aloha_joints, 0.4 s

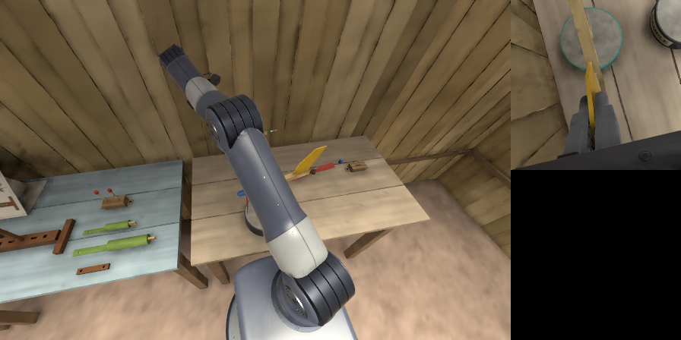R joints -22 60 24 -20 105 110, 645 159 345, -4 -38 -92, -100 2 3, 3. Torso joints 550. Base. Head -12 52. Camera 16 139 809, 61 -13 -78, -20 -98 0
[-0.389, 1.054, 0.424, -0.356, 1.835, 1.915, 0.03, 0.550, 0.000, 0.000, 0.000, -0.204, 0.901]

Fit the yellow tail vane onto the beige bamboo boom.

[-0.389, 1.054, 0.444, -0.355, 1.815, 1.921, 0.00, 0.550, 0.000, 0.000, 0.000, -0.205, 0.901]
